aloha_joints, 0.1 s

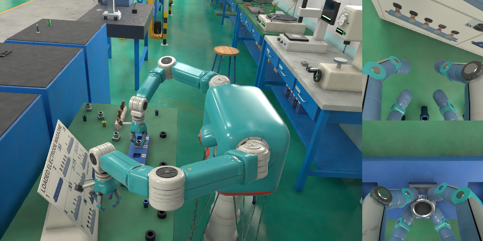R joints 79 62 -88 111 -92 71 25, 422 -246 48, 0 1 -100, -77 -64 0, 21, tips 0 -17 122, 17 0 122, 0 18 122, -17 0 122. L joints 87 51 -85 87 -83 78 34, 519 213 106, 1 -1 -100, 95 -31 1, 42, tips 0 28 123, 28 0 123, 0 -28 123, -27 0 123. Torso joints 459. Base. Camera 368 1025 936, -10 -85 -51, -99 8 7
[1.517, 0.887, -1.480, 1.515, -1.454, 1.364, 0.601, 0.33, 0.000, 0.028, 0.123, 0.028, 0.000, 0.123, 0.000, -0.028, 0.123, -0.027, 0.000, 0.123, 1.386, 1.091, -1.538, 1.941, -1.613, 1.236, 0.437, 0.16, 0.000, -0.017, 0.122, 0.017, 0.000, 0.122, 0.000, 0.018, 0.122, -0.017, 0.000, 0.122, 0.459, 0.000, 0.000, 0.000]

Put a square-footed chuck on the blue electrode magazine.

[1.517, 0.887, -1.480, 1.516, -1.454, 1.364, 0.601, 0.34, 0.000, 0.028, 0.123, 0.028, 0.000, 0.124, 0.000, -0.028, 0.124, -0.028, 0.000, 0.124, 1.398, 1.096, -1.531, 1.947, -1.599, 1.248, 0.437, 0.19, 0.000, -0.019, 0.122, 0.019, 0.000, 0.122, 0.000, 0.020, 0.122, -0.020, 0.000, 0.122, 0.459, 0.000, 0.000, 0.000]
